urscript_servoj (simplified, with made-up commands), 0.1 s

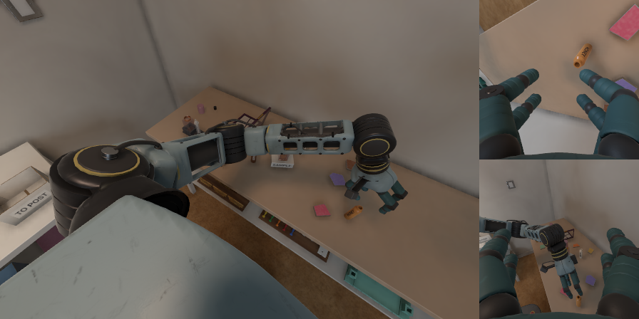R joints 38 28 13 114 104 -93 72, 447 -176 472, 25 95 -17, 96 -27 -11, 112, tips 19 -66 131, 19 66 131, -19 66 131, -19 -66 131. L joints 57 12 -60 90 61 -79 -37, 494 -89 173, 15 -47 -87, 23 87 -44, 48, tips 19 32 131, 19 -32 131, -19 -32 131, -19 32 131. Torso joints 700. Base. Camera 109 47 621, 44 39 -81, 66 -75 0
right: servoj([0.6569, 0.4893, 0.2349, 1.9851, 1.8074, -1.6185, 1.2587])
right: rq_move(0)
right: set_thumb([0.019, -0.066, 0.131])
right: set_index([0.019, 0.066, 0.131])
right: set_middle([-0.019, 0.066, 0.131])
right: set_ring([-0.019, -0.066, 0.131])
left: servoj([1.0017, 0.2099, -1.0516, 1.5706, 1.0584, -1.3810, -0.6500])
left: rq_move(145)
left: set_thumb([0.019, 0.032, 0.131])
left: set_index([0.019, -0.032, 0.131])
left: set_middle([-0.019, -0.032, 0.131])
left: set_ring([-0.019, 0.032, 0.131])
set_torso([0.700])
set_base([0.000, 0.000, 0.0000])

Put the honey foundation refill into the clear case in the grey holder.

left: servoj([1.0687, 0.1229, -1.1883, 1.4583, 0.9587, -1.3793, -0.8160])
left: rq_move(144)
left: set_index([0.019, -0.033, 0.131])
set_base([0.000, 0.000, 0.0002])
